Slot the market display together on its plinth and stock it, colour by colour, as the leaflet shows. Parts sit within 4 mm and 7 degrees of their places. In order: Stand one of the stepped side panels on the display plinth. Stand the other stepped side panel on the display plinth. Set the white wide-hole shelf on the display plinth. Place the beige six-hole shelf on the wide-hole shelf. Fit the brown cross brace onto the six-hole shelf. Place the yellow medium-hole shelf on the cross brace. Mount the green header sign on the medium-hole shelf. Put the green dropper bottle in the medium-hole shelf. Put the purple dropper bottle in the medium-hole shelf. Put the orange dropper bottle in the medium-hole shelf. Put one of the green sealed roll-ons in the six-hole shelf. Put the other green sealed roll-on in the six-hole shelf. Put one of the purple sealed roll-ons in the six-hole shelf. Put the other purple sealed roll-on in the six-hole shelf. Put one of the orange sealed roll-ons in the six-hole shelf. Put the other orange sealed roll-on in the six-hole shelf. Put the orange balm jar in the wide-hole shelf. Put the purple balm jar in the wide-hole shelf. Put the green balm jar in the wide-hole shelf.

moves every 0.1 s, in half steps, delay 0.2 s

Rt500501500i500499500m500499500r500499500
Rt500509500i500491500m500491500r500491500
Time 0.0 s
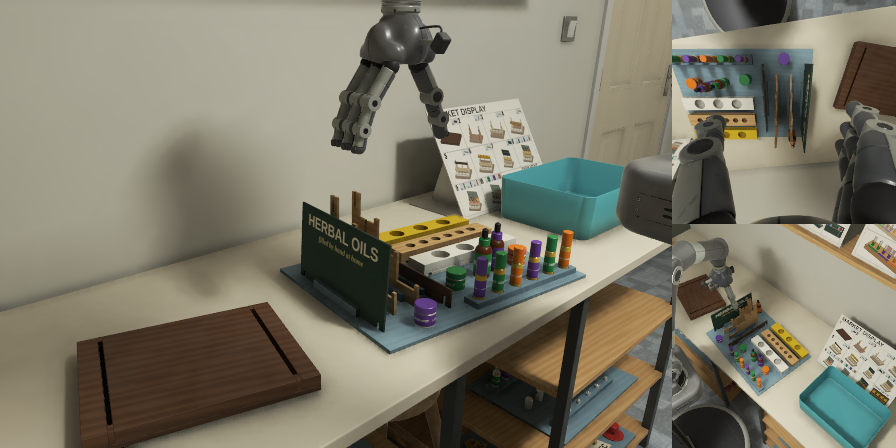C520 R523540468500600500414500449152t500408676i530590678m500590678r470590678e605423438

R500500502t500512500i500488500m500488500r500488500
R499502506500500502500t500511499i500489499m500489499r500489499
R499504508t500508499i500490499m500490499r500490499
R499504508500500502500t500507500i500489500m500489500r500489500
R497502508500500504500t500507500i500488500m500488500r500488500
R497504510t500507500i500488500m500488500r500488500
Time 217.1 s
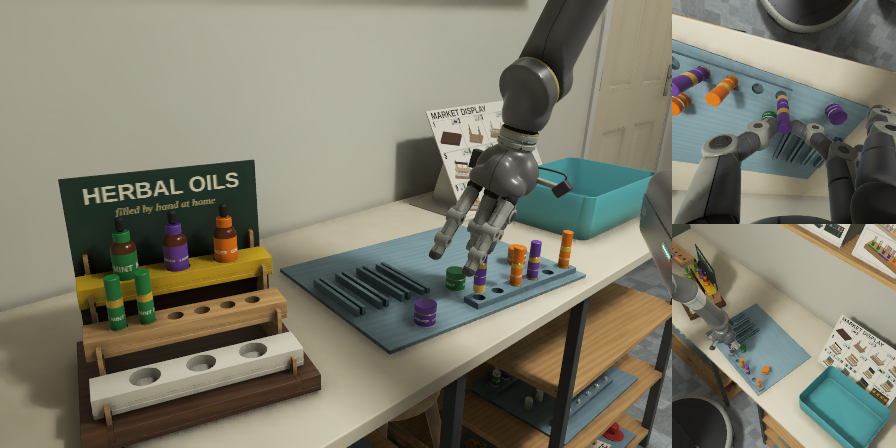C520 R562587466483598507436495423013t500481675i530611668m500518677r470611668e606431430

R415460457498492500500i500496502r500492505
R411470455498492500500
R409476456500492500500i500497501
R408482454500492500500i500497501r500499500
R408484454498492500500i500496502
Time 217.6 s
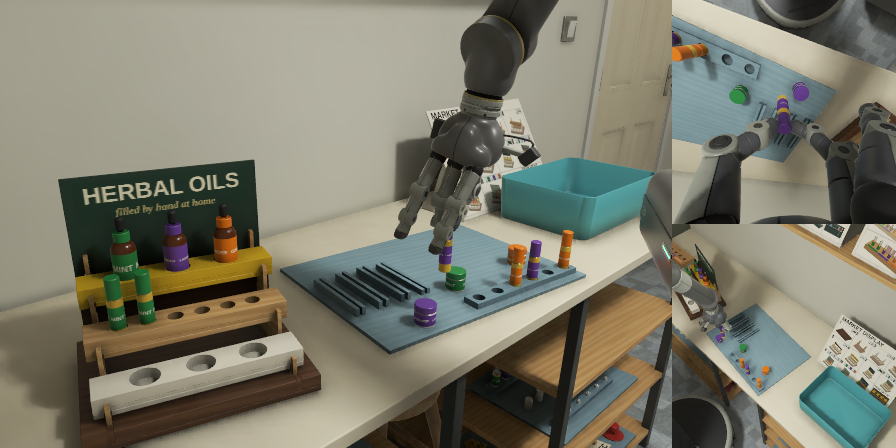C520 R542574456483598506442495418013t500481675i530603673m500518677r470599675e600425418

R409486456498492502500i500495502
R407488456500492502500i500495502r500498501
R408488454500492500500
R406488454500494502500
R409488456500494502500
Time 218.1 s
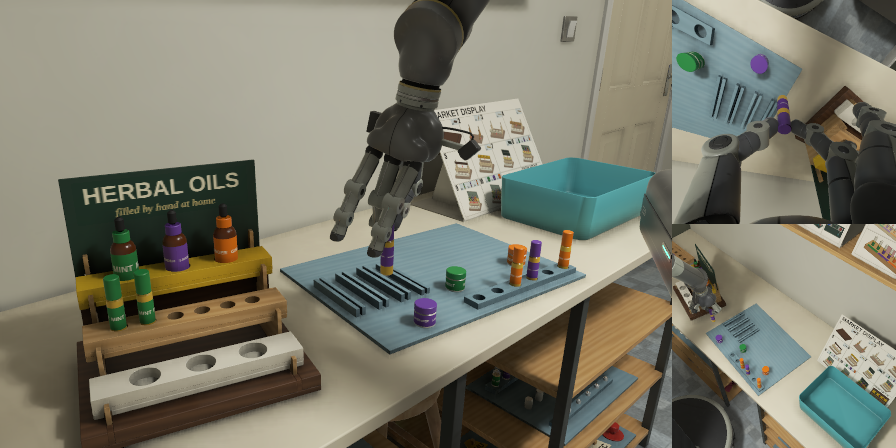C520 R517569443483598505449495414013t500481675i530597675m500518677r470598675e588426415

R408488454500492500500
R406488454500492500500
R408488454500492502500
R408488454498492502500
R409488456500494502500
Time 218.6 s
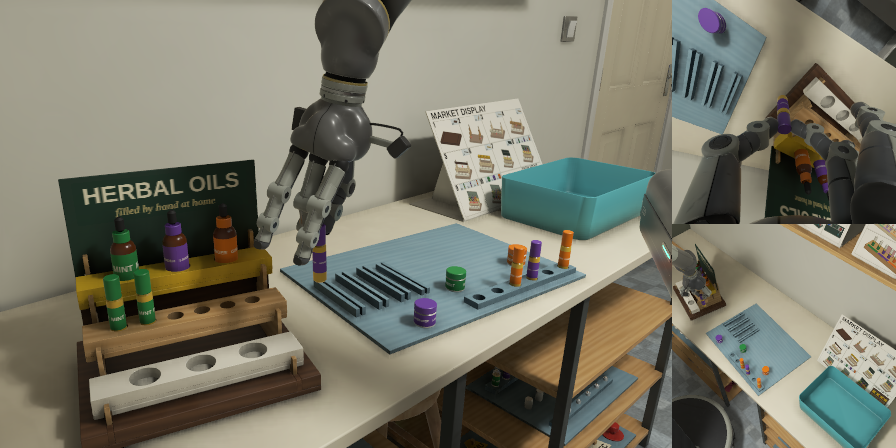C520 R491566430483598504454496411013t500481675i530596676m500518677r470596676e574430415

R407490458500494502500
R405492458500492502500
R405496460500492502500
R408502464500492502500
R419512475500492502500e444550504
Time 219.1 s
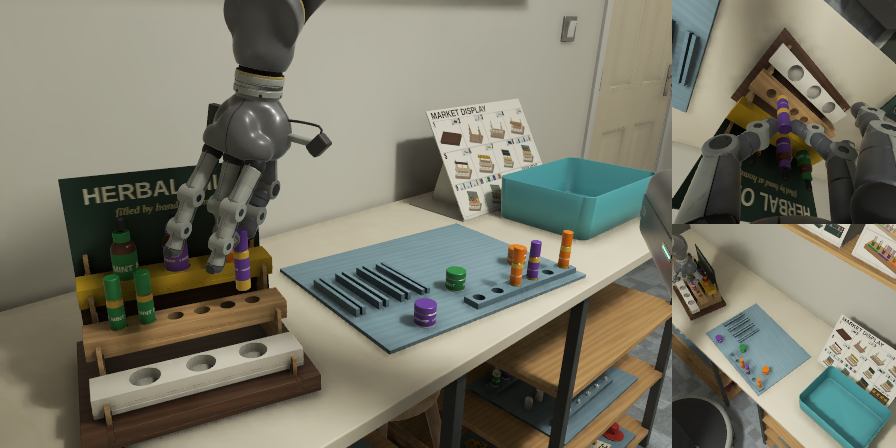C520 R468563419482598503460495409013t500481675i530596676m500518677r470596676e558438414

R439520491500494502500
R462520502500496502500
R484514504
R496508500500498502500
hold
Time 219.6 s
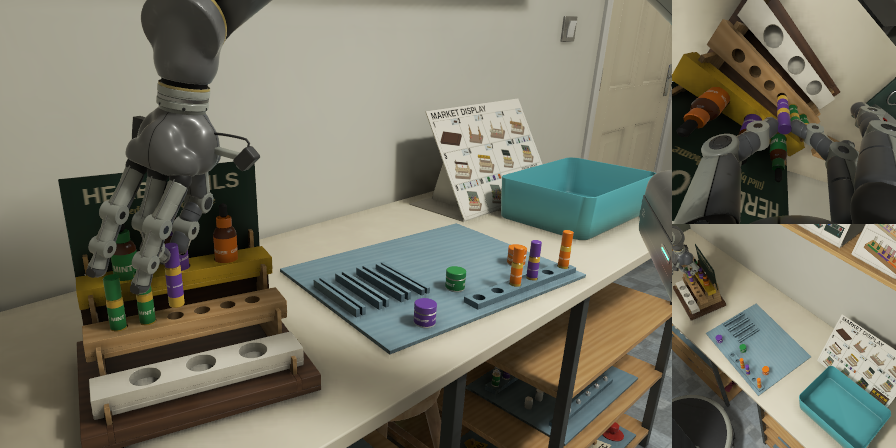C520 R446566412482598501466495406013t500481675i530596676m500518677r470596676e544450414

R502500502
hold
R500500500
hold
hold
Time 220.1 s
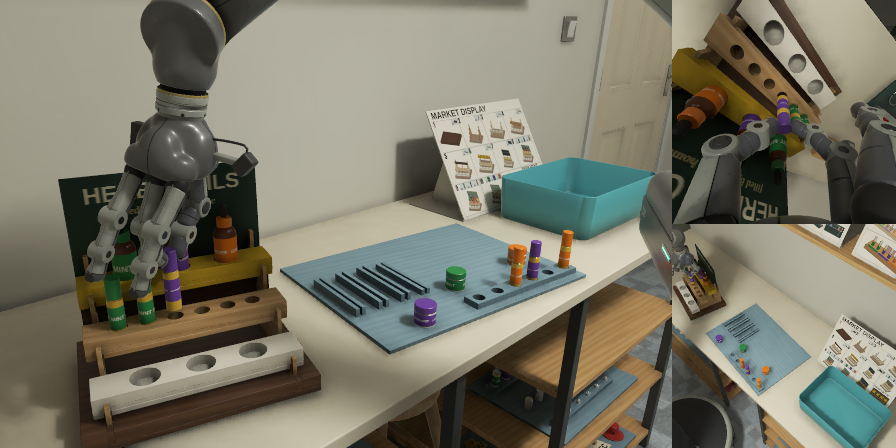C520 R445568412481598501467495406013t500481675i530596676m500518677r470596676e544450414

hold
R502502500
R502506502
R500510502
R500512500
R500510500
R502510500
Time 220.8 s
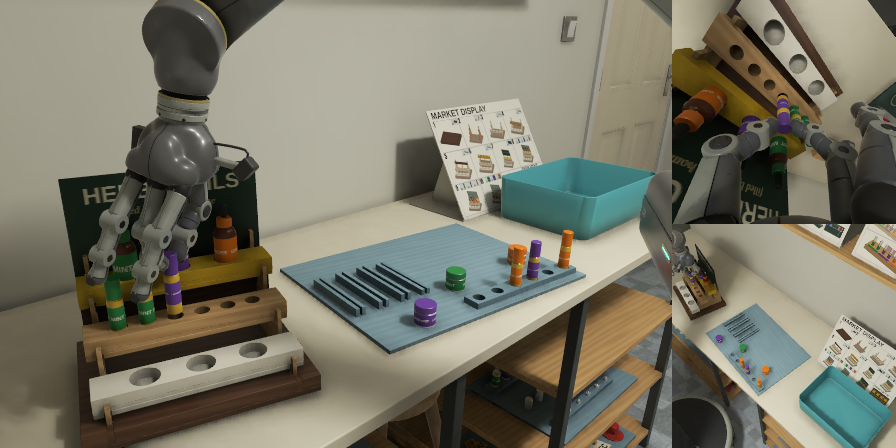C520 R445569413481598501467495406013t500481675i530596676m500518677r470596676e543451415

R502512500
R500512500
R500510500
R500506500
R500506500
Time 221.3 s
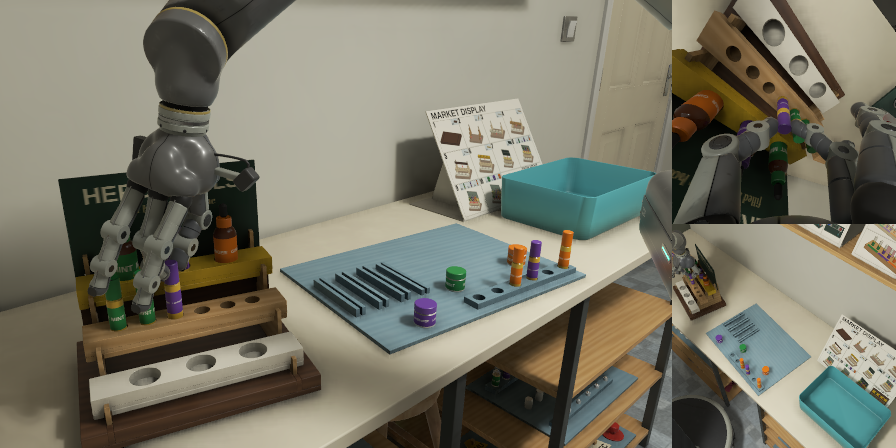C520 R445573412481598501467495406013t500481675i530596676m500518677r470596676e542452415

R500506500
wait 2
Rt500510496i500499501m500485494
R500498500t500505499i500499500m500493498
R500496500t500499500i500500499m500501500
R500494500t500498500i500501500m500502500
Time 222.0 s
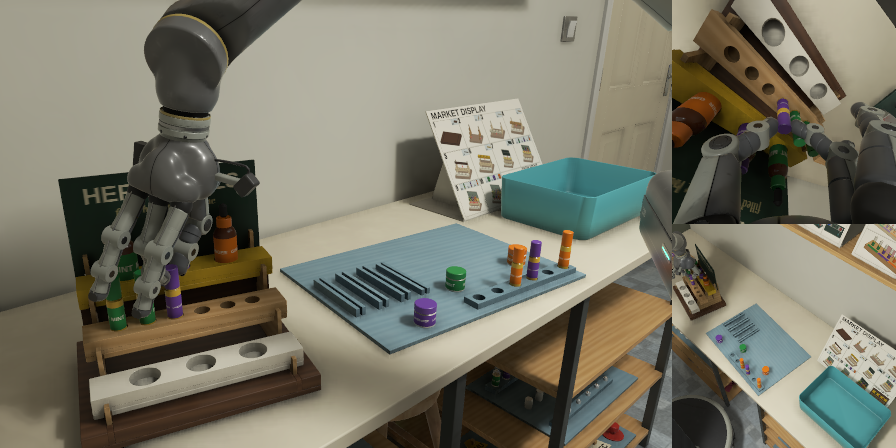C520 R445574412481598501467495406013t500481675i530596676m500518677r470596676e542453415

R500484500t500497500i500501500m500503500
R502472502t500496500m500503500
R508458503498504500500t500494500i500510495m500504500r500511494
R519450508498510498500i500517490r500517490
R543454522498516498500i500519489r500521487
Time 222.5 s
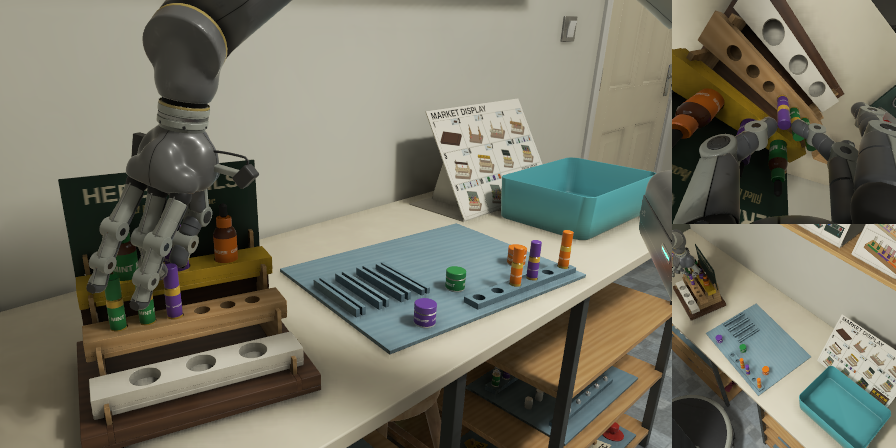C520 R445571412481598501467495406020t500478676i530596676m500521678r470596676e543451415

R568466535496522496500i500516489r500516489
R585478543494524497500i500513490m500501500r500513490
R592486546496522496500i500509493r500508493
R596494546496522496500i500506495
R594500546496522496500r500503497
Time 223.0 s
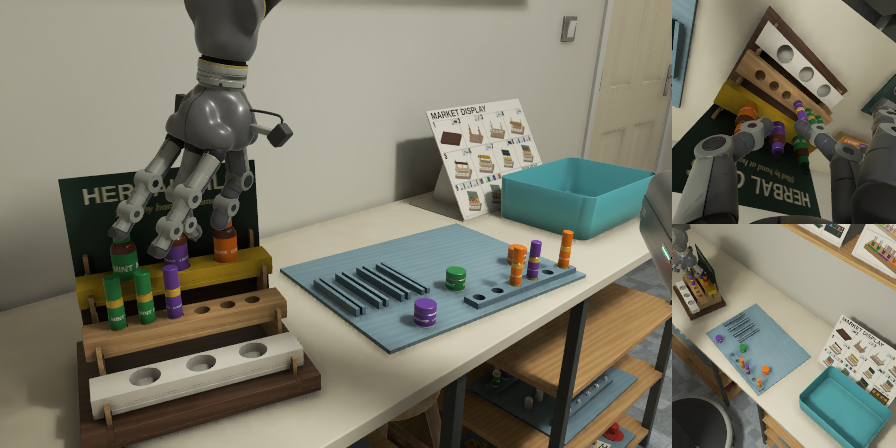C520 R460560420482598501452492413028t500473676i530618662m500524678r470619662e556440415

R594504546496520496500
R594506546496520496500
R594508546498520496500
R594508546498520496500
R596510546498518496500
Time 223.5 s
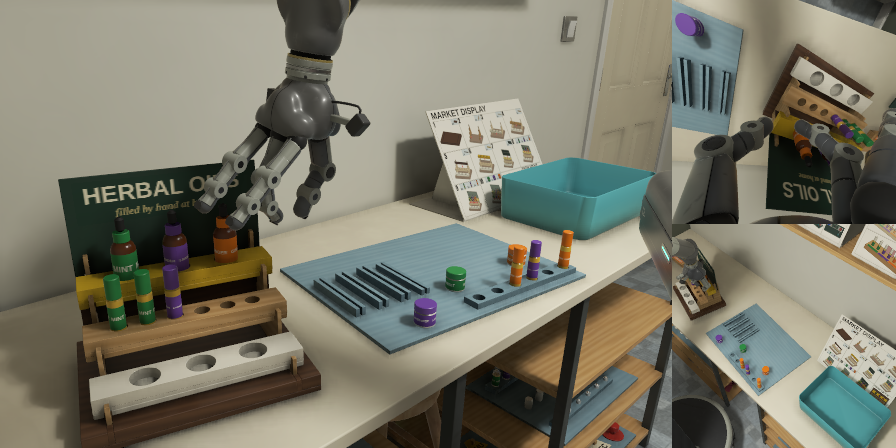C520 R486560433484599501435490425029t500473676i530624657m500525678r470624657e573431415

R596512548498518496500
R594512546496520496500
R592510546496520496500
R594510548498518496500
R596512546498518496500
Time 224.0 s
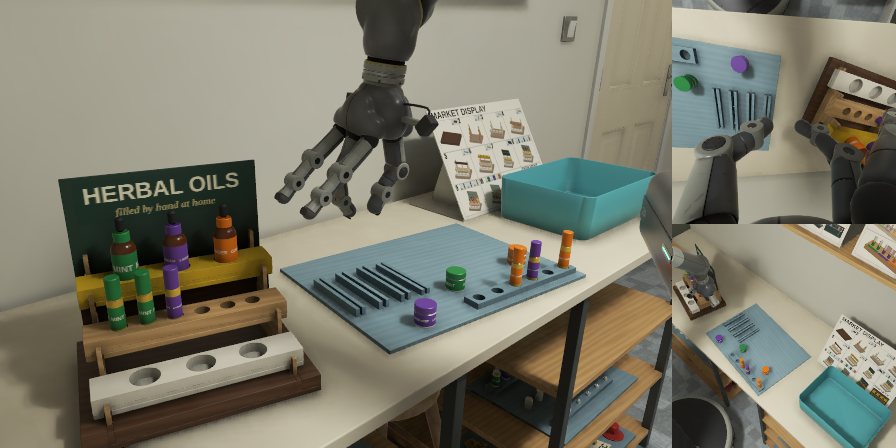C520 R509563444486599501423490437029t500473676i530624657m500525678r470624657e585426414

R594512546498520498500
R594512546498520498500
R594512546498520496500
R594512546498520496500
R594514546500520496500e532502517
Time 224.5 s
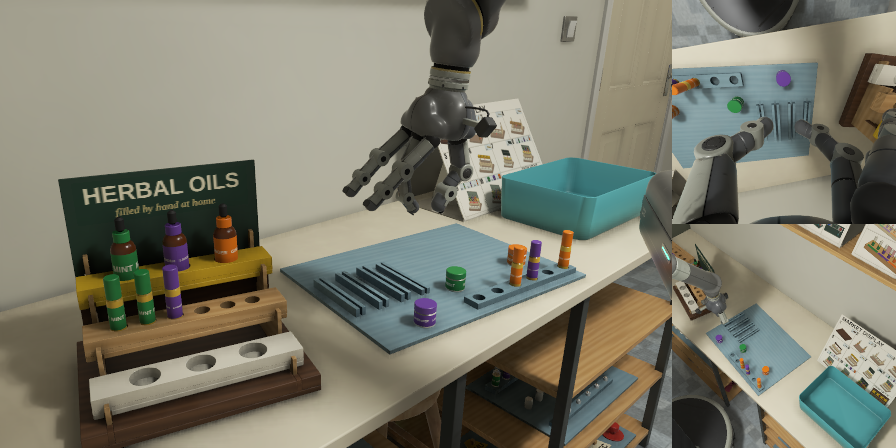C520 R535566457488599500413490452029t500473676i530624657m500525678r470624657e596424414

R594516546500520496500e532504521
R594518546498520496500e528508521
R592520546498520496500
R591524544500520496500
R589528543500522498500
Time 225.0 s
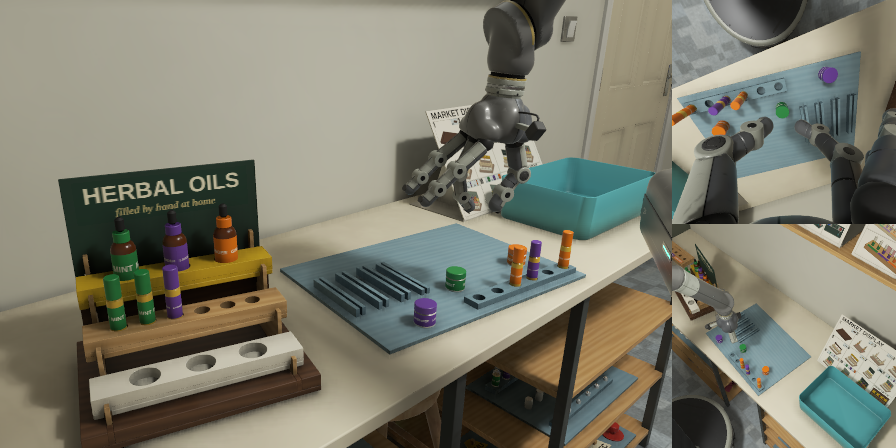C520 R564570472491600500404491472029t500473676i530624657m500525678r470624657e604425419

R585534543498524498500
R579542540498522496500
R558546530500518496500
R534542518502514498500
R515530506502508498500
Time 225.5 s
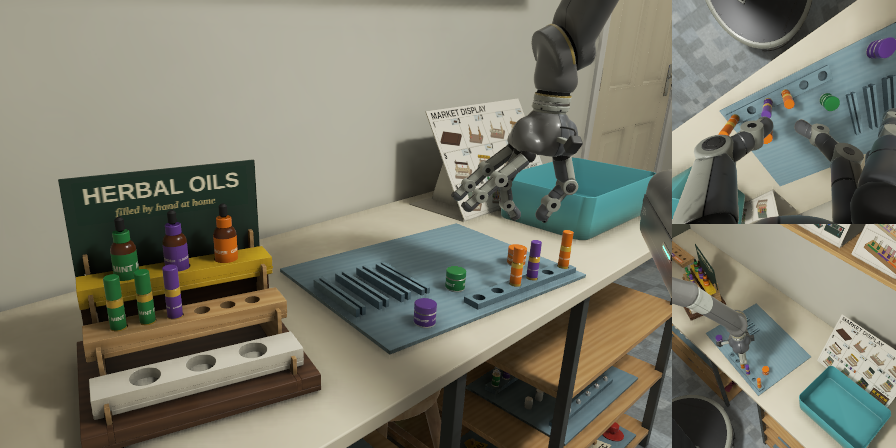C520 R588579484493600499401493493029t500473676i530624657m500525678r470624657e612430429

R504516502
R500506500
hold
hold
hold
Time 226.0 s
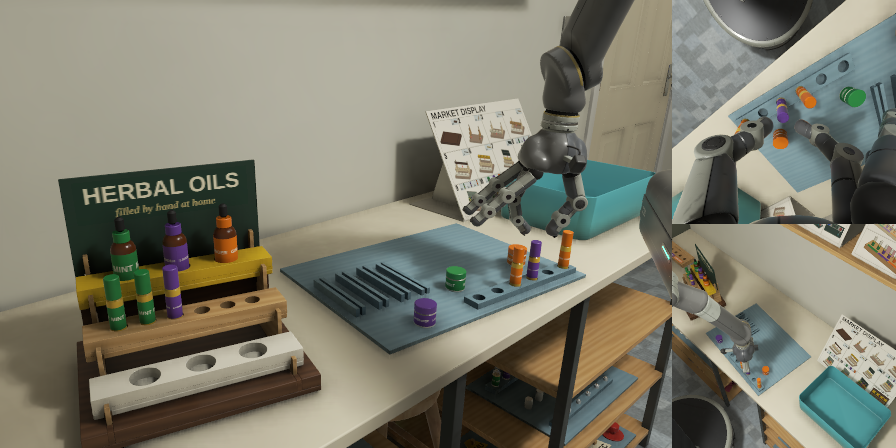C520 R593586486494600500400494500029t500473676i530624657m500525678r470624657e613434435

R498512500
R498526500
R500532500
R500530500
R500522498
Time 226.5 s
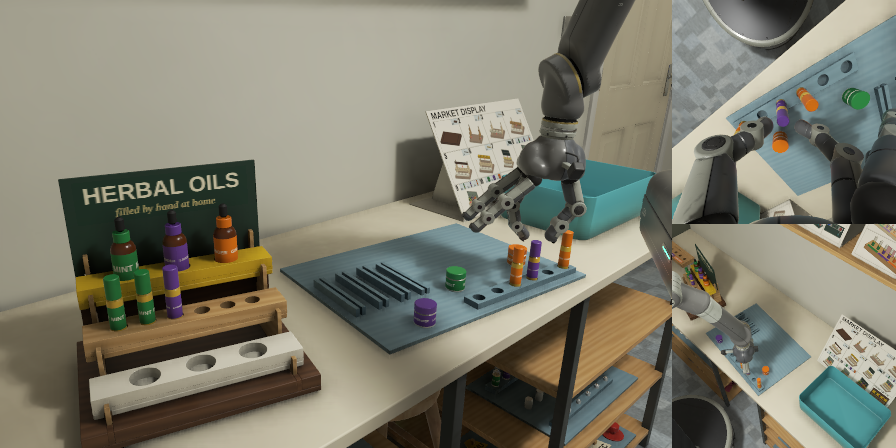C520 R593590486494600500400494500029t500473676i530624657m500525678r470624657e612436437

R500512498
R500504500
hold
hold
Rt500504500m500496500
Rt500505500m500495500
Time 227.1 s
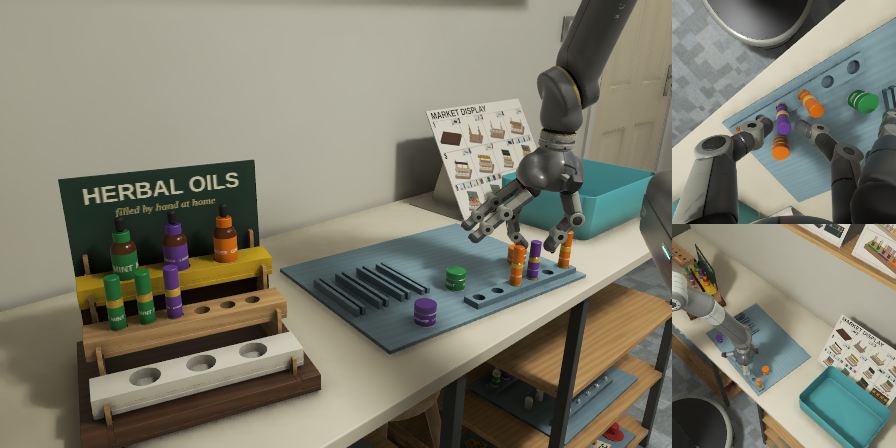C520 R593594486494600500400494500029t500473676i530624657m500525678r470624657e612439440

hold
Rt500505500m500495500
Rt500505500m500495500
Rt500505500m500495500
Rt500501499m500498499
Rt500505498i500497503m500491496r500497503
Rt500509496i500493506m500484493r500494505
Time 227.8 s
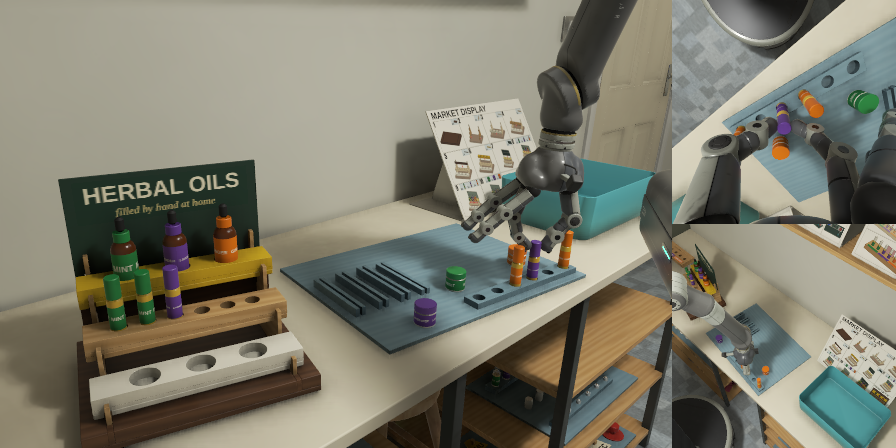C520 R593594486494600500400494500016t500480676i530624657m500519679r470624657e612439440

Rt500511496i500493506m500483493r500493506
R500498500t500511496i500492506r500492506
R500486500t500511496i500492506r500492506
R500470500i500492506r500492506
R500454498500494500500i500492505r500492505
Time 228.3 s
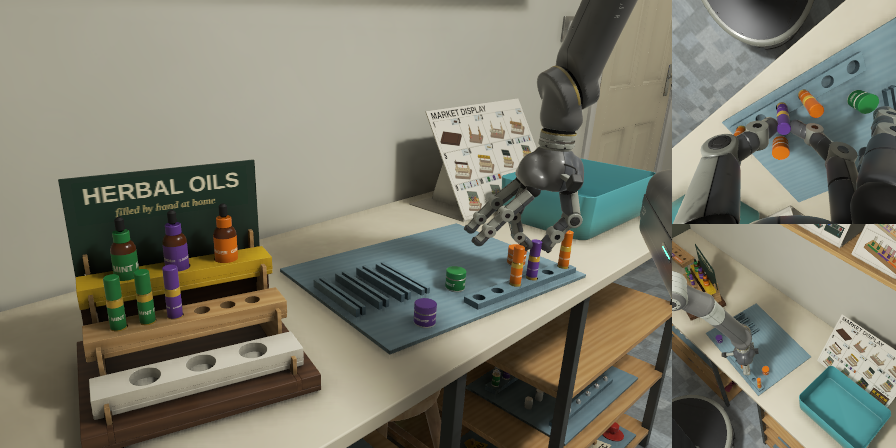C520 R593594486494600500400494500013t500480676i530616664m500517677r470617663e612439440

R496440498500486500500i500492505r500492505
R488422499500478498500i500493504r500492505
R477410496500472498500i500493504r500492505
R461412494500470498500i500494503r500492505
R445424492500468500500i500495503r500492504
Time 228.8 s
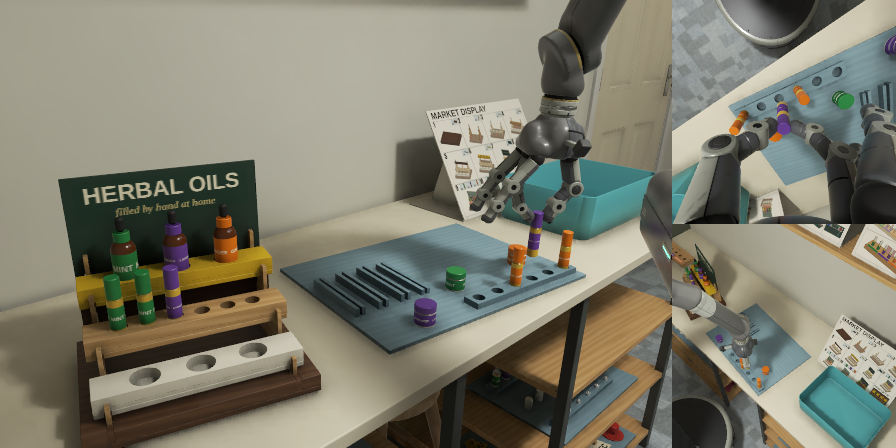C520 R591577486495600500401495487013t500480675i530605672m500517677r470605671e613431430

R422446490500468500500i500496502
R408466488498470498500
R401482481498470498500r500498501
R401492475500472500500
R402496466500474500500i500498501
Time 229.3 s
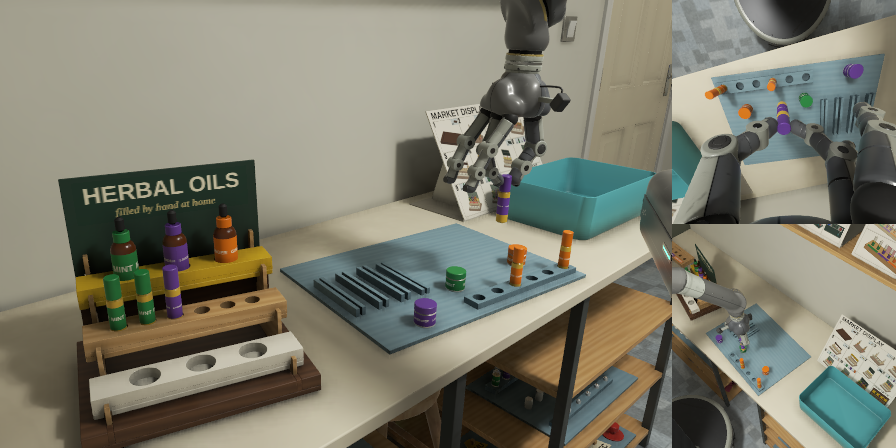C520 R572561483496600499409496458013t500480675i530598675m500517677r470596676e608425419

R405498460500474500500
R407498456500474500500
R408496454500474500500
R410496449500474502500
R412498447500474502500
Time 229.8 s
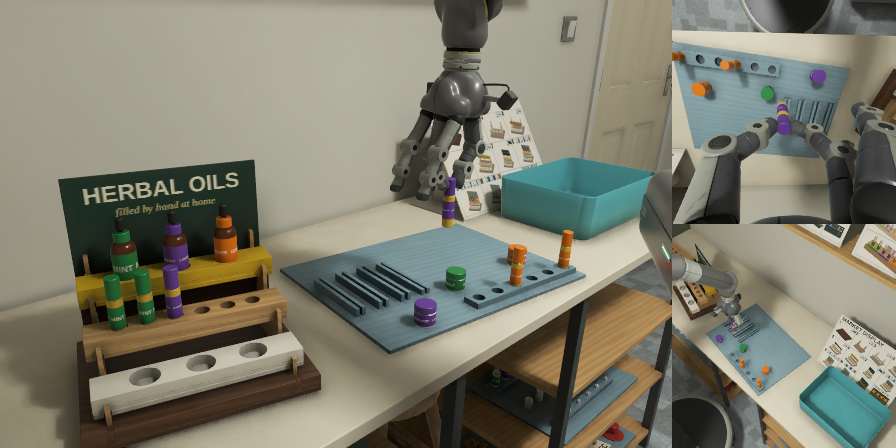C520 R545560472497600498423497436013t500480675i530596676m500517677r470595676e599426420

R414496445500474500500
R414496445500474500500
R413498443500474502500
R415496441498474502500
R417496441498474500500e463516512
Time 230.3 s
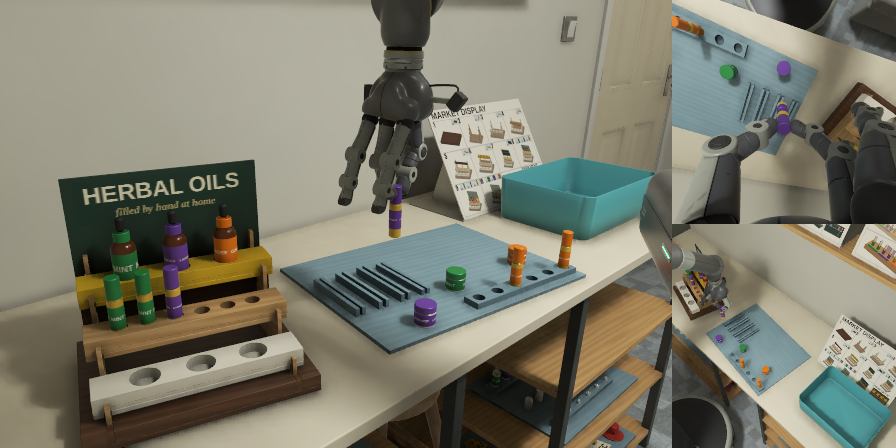C520 R523560459498600498440497420013t500480675i530596676m500517677r470595676e589427420

R415496441500474500500e459518511
R417498441500474500500e454520507
R417498439500474502500e452520505
R417496439500474502500
R417496441500476500500
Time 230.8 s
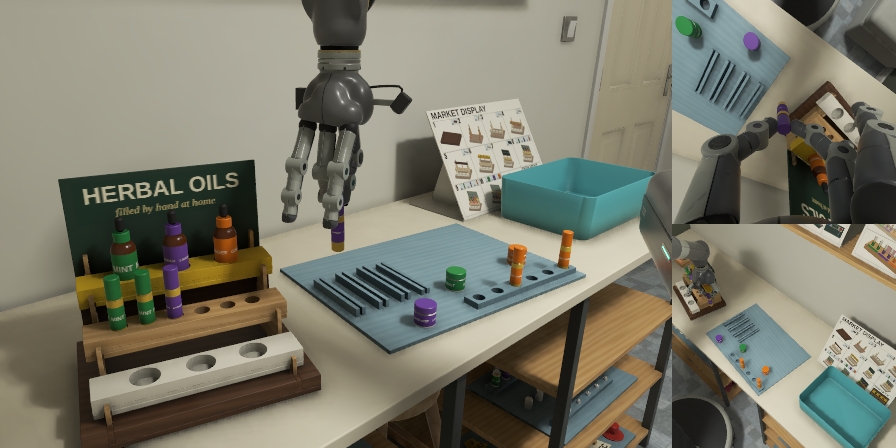C520 R498559440499600497464497407013t500480675i530596676m500517677r470595676e578432422

R417500441498474500500
R415502441498472502500
R414504445500472502500
R414508447500472502500
R417518457500470502500
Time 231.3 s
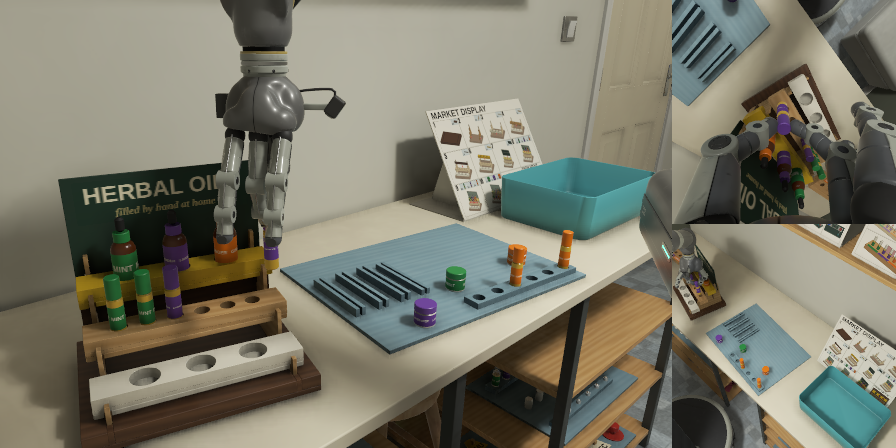C520 R474559424499600496489496401013t500480675i530596676m500517677r470595676e562440422

R424526470500470502500
R442532488498476502500
R464534502498482502500
R483524508500490502500
R494512505500496502500
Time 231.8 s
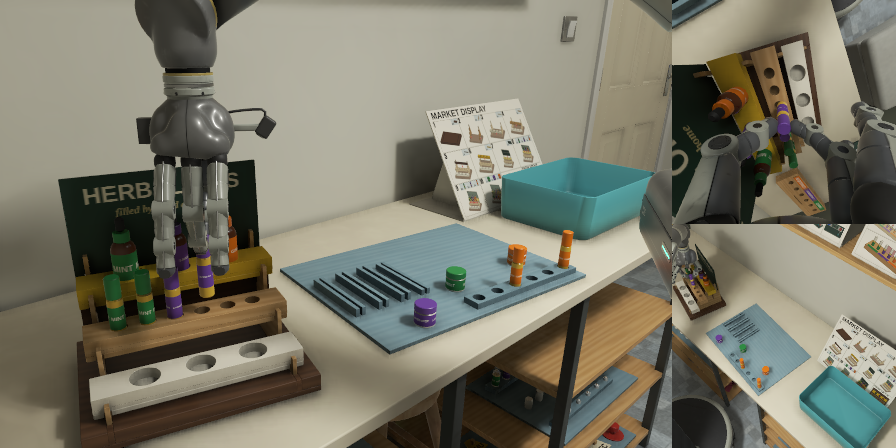C520 R455564415501600495513495401013t500480675i530596676m500517677r470595676e545453421

R500504502
hold
hold
hold
hold
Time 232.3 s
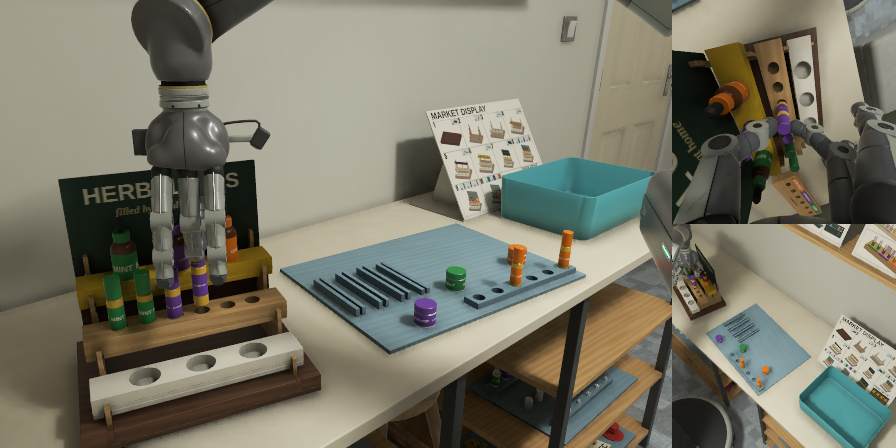C520 R453568416500600495518495402013t500480675i530596676m500517677r470595676e542457422

R500502500502500500500
R500506500
R500508500
R500510502
R500510502
R500510500
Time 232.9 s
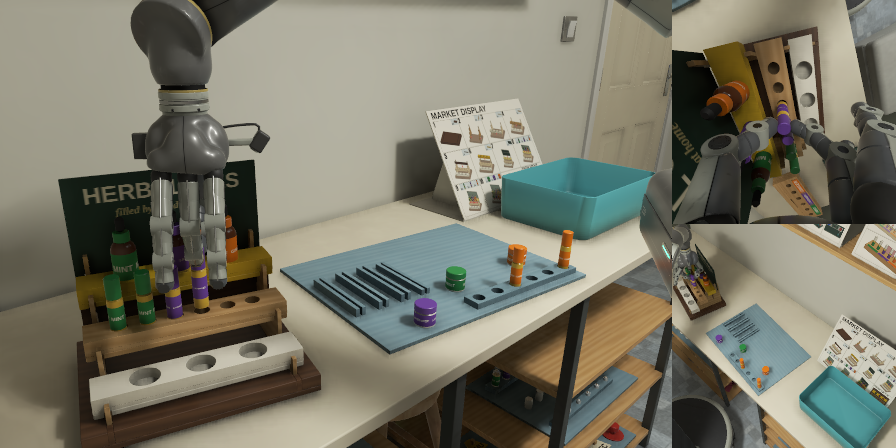C520 R453569416500600496518496402013t500480675i530596676m500517677r470595676e542457422

R500512498
R500512500
R500510500
R502508500
R502506500
